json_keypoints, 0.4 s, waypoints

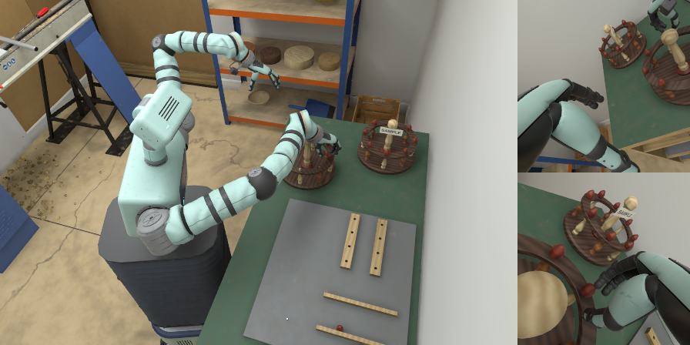R 605 138 1008, 1 0 -100, 99 13 1, 27, tips 13 20 104, 20 58 104, 5 59 105. L 400 370 1147, 0 0 -100, -100 0 0, 81, tips 13 10 103, 18 -89 104, 3 -90 105. Base. Camera 396 -815 2014, -3 66 -75, 100 -4 -8
{"right": {"points": [603.5, 137.9, 1128.1, 581.4, 134.9, 1007.9, 627.8, 140.8, 1008.3], "thumb": [12.8, 19.6, 104.3], "index": [19.8, 58.3, 104.3], "middle": [5.2, 59.5, 104.9]}, "left": {"points": [399.6, 370.3, 1267.5, 349.5, 370.4, 1147.4, 450.1, 370.1, 1147.6], "thumb": [12.7, 10.3, 103.3], "index": [17.8, -89.1, 104.2], "middle": [3.4, -89.6, 105.2]}, "base": [0.0, 0.0, 0.000]}

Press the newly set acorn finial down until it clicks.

{"right": {"points": [603.8, 137.9, 1114.0, 580.4, 134.4, 994.0, 627.6, 140.4, 994.0], "thumb": [12.9, 19.3, 104.4], "index": [19.7, 59.9, 106.0], "middle": [5.2, 59.6, 104.9]}, "left": {"points": [400.1, 370.3, 1267.1, 349.9, 370.6, 1147.1, 450.5, 370.2, 1147.2]}}
